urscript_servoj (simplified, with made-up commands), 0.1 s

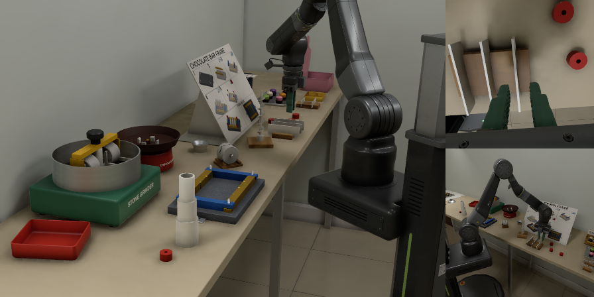R joints 10 38 87 0 55 -44, 533 -151 83, 0 1 -100, 55 -83 -1, 22. Torso joints 408. Base. Camera -958 1314 639, 75 -58 -32, -61 -79 1
servoj([0.1787, 0.6685, 1.5177, 0.0056, 0.9580, -0.7668])
rq_move(203)
set_torso([0.408])
set_base([0.000, 0.000, 0.0000])

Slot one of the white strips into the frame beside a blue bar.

servoj([0.1788, 0.6758, 1.5280, 0.0058, 0.9406, -0.7667])
